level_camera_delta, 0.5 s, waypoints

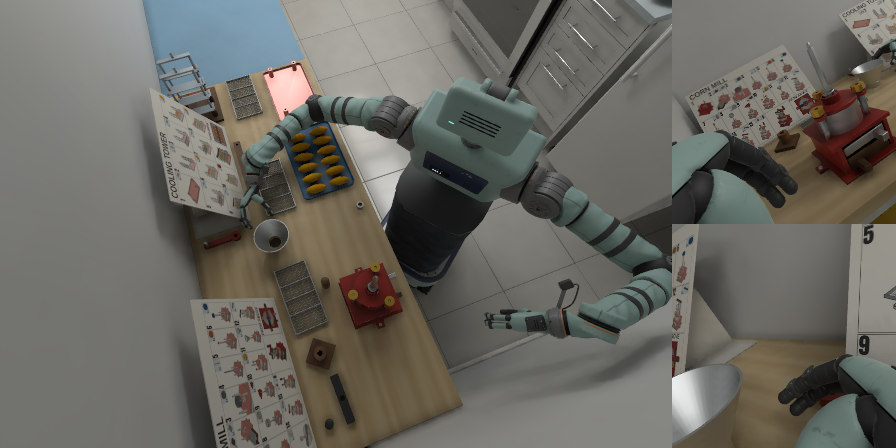R -275 1001 438, 50 50 -71, -82 0 -58, 66, tips 13 0 104, 18 78 105, 3 79 105. L 373 867 115, -32 91 28, 93 24 28, 33, tips 13 -16 104, 18 -62 105, 3 -62 105. Base. Camera 1047, -3 92 39, 100 3 0

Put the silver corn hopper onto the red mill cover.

R545522436500501500501t500500500i500500500m500500500 L500500500500500500499t500500500i500500500m500500500 B500500500
